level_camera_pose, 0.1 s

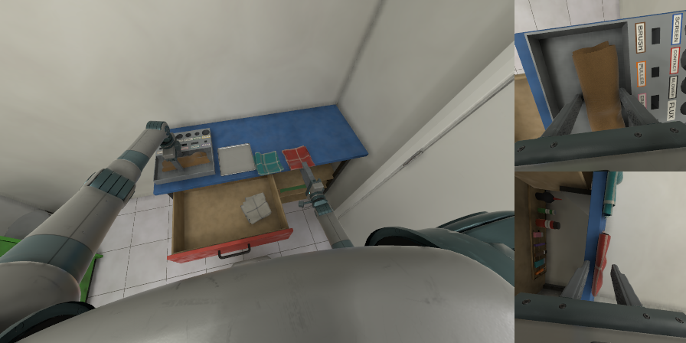R 247 813 527, -21 7 97, -1 -100 7, 46. L -407 801 553, -1 100 7, -22 -7 97, 81. Base. Head -12 58. Camera 1607, 0 85 53, 100 0 0
R562703382479507597499400507046 L398700388499600507478493597081 B500500500 E500500

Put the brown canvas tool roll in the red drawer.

L398701388
